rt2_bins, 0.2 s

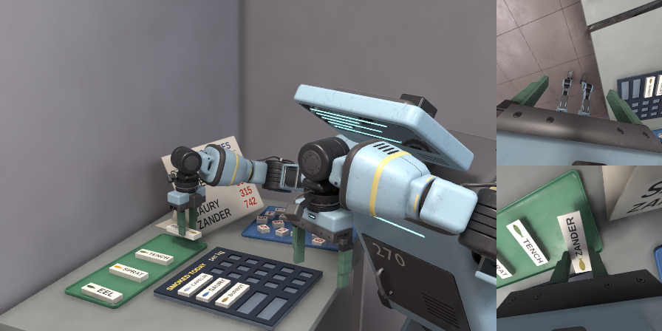R 328 -624 68, 0 -1 -100, -96 -29 0, 33. L 428 62 249, 0 0 -100, 0 -100 0, 110. Base. Camera 1109 813 741, -55 -79 -28, -82 57 0

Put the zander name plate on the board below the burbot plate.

0 134 168 132 127 128 91 192 128 128 128 128 128 128 0 128 128 128
